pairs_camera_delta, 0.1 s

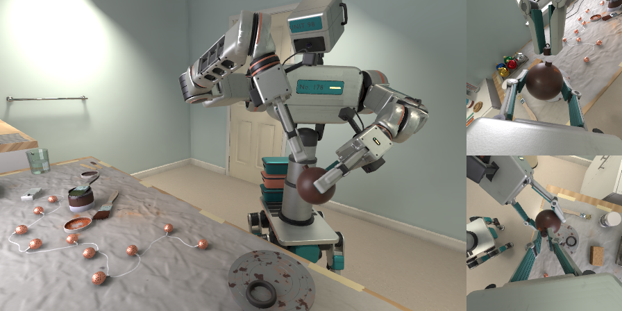R 142 -8 509, 39 92 9, -19 18 -97, 17. L 174 67 501, -80 55 -22, -7 28 96, 77. Camera 443, 3 -96 -28

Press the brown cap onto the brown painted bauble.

R: position x=+4 y=+10 z=-2 rotation rx=-0.1 ry=+0.1 rz=+0.0 grip=-8 | L: position x=+0 y=+0 z=+0 grip=-10
